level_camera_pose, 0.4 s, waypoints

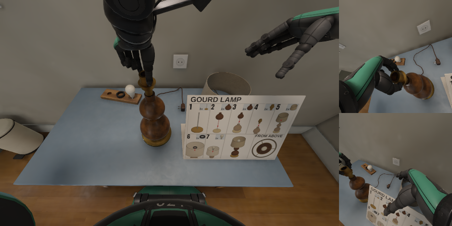R 241 149 280, -57 82 -11, -17 1 99, 96, tips 15 -12 123, 21 106 124, 4 106 125, -13 107 122, -28 104 102. L -67 197 279, -1 100 0, 40 0 -92, 35, tips 15 -22 124, 23 -72 125, 6 -72 125, -10 -40 66, -22 -39 59. Base. Head 0 45. Camera 550, 0 80 60, 100 0 0
R560537320443582489483501599096t500500500i500500500m500500500r500500500l500500500 L483549320499600500540500408035t500500500i500500500m500500500r500500500l500500500 B500500500 E500500

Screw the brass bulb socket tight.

L483549319500600500475500403016t500491498i500505499m500506499r500500495l501499497 B500501500
